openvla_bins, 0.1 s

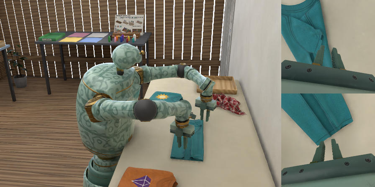R 210 262 1488, 7 91 40, 83 17 -53, 20. L 371 146 1723, 2 92 40, 83 21 -52, 22. Base. Camera 919, -3 -92 -40

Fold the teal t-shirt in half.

126 128 127 129 140 132 46 126 130 121 128 140 133 51 128 128 128
